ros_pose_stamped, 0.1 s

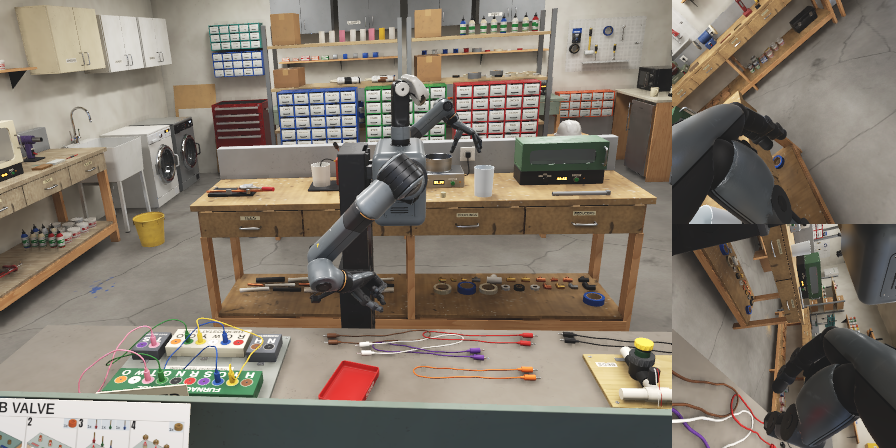R -7 -388 130, 69 -6 -72, 29 93 20, 9, tips 17 28 123, 25 64 125, 6 44 75, -13 41 66. L 333 635 359, 0 0 -100, -100 0 0, 96, tips 17 13 122, 29 -106 123, 6 -107 125, -18 -107 121. Base. Camera 70 -1757 868, -13 93 -33, 99 12 -5
right_pose: {position: {x: -0.0069, y: -0.3883, z: 0.1303}, orientation: {x: 0.176, y: 0.910, z: 0.039, w: 0.372}}
right_gripper: {position: 0.0091}
right_thumb: {thumb_x: 0.0174, thumb_y: 0.0284, thumb_z: 0.1234}
right_index: {index_x: 0.0251, index_y: 0.0643, index_z: 0.1247}
right_middle: {middle_x: 0.0056, middle_y: 0.0436, middle_z: 0.0751}
right_ring: {ring_x: -0.0131, ring_y: 0.0406, ring_z: 0.0664}
left_pose: {position: {x: 0.3330, y: 0.6352, z: 0.3589}, orientation: {x: 0.707, y: -0.707, z: 0.000, w: 0.000}}
left_gripper: {position: 0.0960}
left_thumb: {thumb_x: 0.0168, thumb_y: 0.0126, thumb_z: 0.1220}
left_index: {index_x: 0.0291, index_y: -0.1060, index_z: 0.1235}
left_middle: {middle_x: 0.0056, middle_y: -0.1069, middle_z: 0.1246}
left_ring: {ring_x: -0.0180, ring_y: -0.1070, ring_z: 0.1210}
base: {forward: 0.0000, left: 0.0000, turn_left: 0.000}

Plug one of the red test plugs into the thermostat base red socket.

right_pose: {position: {x: -0.0076, y: -0.3882, z: 0.1303}, orientation: {x: 0.176, y: 0.910, z: 0.039, w: 0.373}}
right_gripper: {position: 0.0094}
right_thumb: {thumb_x: 0.0172, thumb_y: 0.0277, thumb_z: 0.1235}
right_index: {index_x: 0.0249, index_y: 0.0649, index_z: 0.1247}
right_middle: {middle_x: 0.0056, middle_y: 0.0436, middle_z: 0.0752}
right_ring: {ring_x: -0.0132, ring_y: 0.0406, ring_z: 0.0664}
left_pose: {position: {x: 0.3323, y: 0.6354, z: 0.3591}, orientation: {x: 0.707, y: -0.707, z: 0.000, w: 0.000}}
base: {forward: 0.0622, left: 0.0000, turn_left: 0.000}
